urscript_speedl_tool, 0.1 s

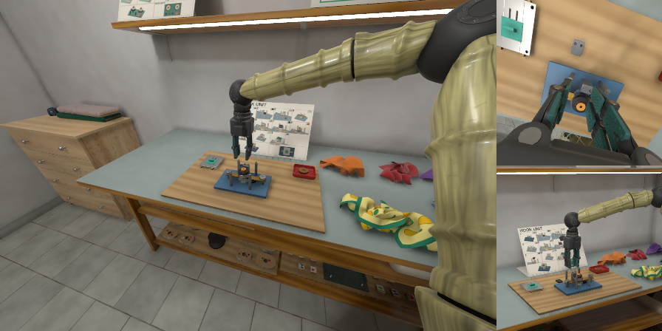R -23 325 608, -1 100 -1, 96 1 -27, 36. Base. Head -7 32. Camera 465, 0 54 84, 100 0 0

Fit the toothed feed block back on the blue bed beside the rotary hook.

speedl(in_tool([0.194, -0.072, 0.084, 0.00, 0.00, 0.00]), a=5)
rq_move(175)
set_base([0.000, 0.000, 0.00])
set_head([0.00, 0.00])
